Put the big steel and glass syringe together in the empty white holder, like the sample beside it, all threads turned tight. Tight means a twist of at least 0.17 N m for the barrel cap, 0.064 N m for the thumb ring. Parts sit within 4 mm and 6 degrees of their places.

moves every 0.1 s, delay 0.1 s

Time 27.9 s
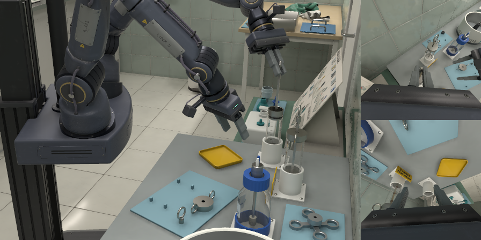C526 R538639520540589521441508580063e460531505 L572608551531573439411501455008e484543617

R468513458489492513500 L499537501
R469515460489492514500e507502501 L499535501500500501500
R471518461490491514500e514504501 L498533502
R474525466491491514500e521508499 L499526502
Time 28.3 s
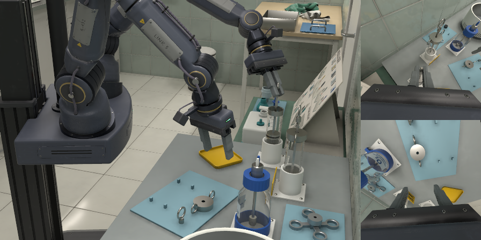C526 R526645502519598510430506571063e459531505 L572624551531573439411500455008e489547617

R478530473492492513500 L499518502
R484533482493494511500 L499510501
R491529490495496507500 L498504501
R496521496
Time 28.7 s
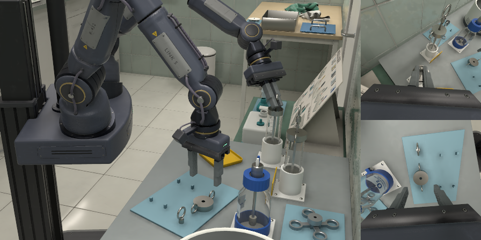C526 R518658492501600501422500563063e469535504 L572631551531573439411500455008e492550618

R498512499499499501500
R499505501 L499500501
hold
hold
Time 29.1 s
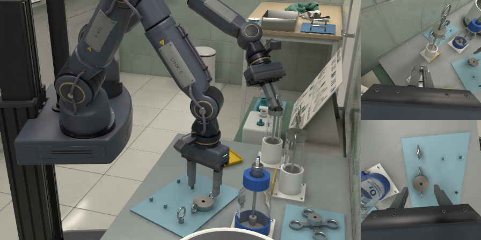C526 R517663491500600500421500562063e475539503 L572631551531573439411500455007e493550618

hold
R499503501
R499508501
R499515501
R500520501
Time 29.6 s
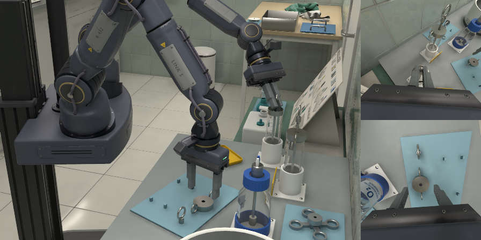C526 R517665491500600500421500562063e476540503 L572631551531573439411500455007e493551618

R500520501
R499516501
R499511501
R499506501
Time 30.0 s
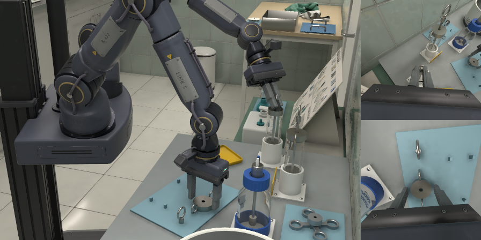C526 R517673492499600500421500562063e482544501 L572631551531573439411500455007e493551618

hold
R499500501
R499499501500500499470 L499500501500500500518
hold
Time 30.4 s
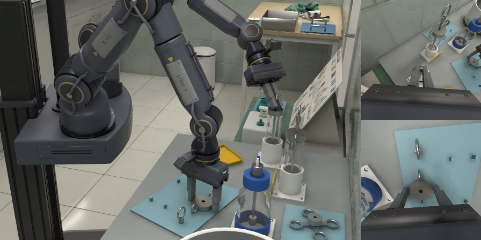C526 R517674492500600500421500562063e483546501 L572631551531573439411500455007e493551618

hold
hold
hold
hold
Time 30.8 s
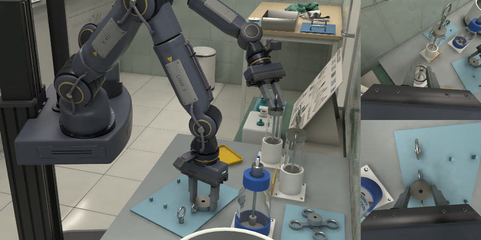C526 R517674492500600500421500562051e483545501 L572631551531573439411500455025e493551618

hold
R499495501 L497497503
R499488501 L496493506
R499475501 L494487510
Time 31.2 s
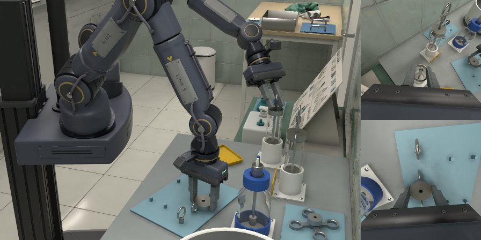C526 R517673492500600500421500562051e483545501 L572631551531573439411500455025e492550618

R499466500 L492483514
R499467501 L491482515
R499476501 L492483515
R500487501 L494487512
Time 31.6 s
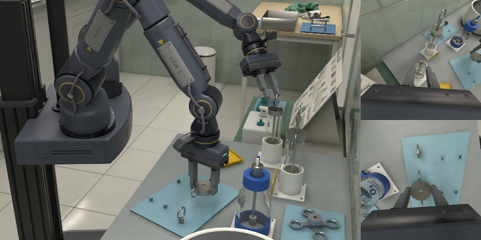C526 R517661492501600500421500562051e475538503 L569624557531573439411500455025e489545622

L496491508
L498496504
L498498502
hold
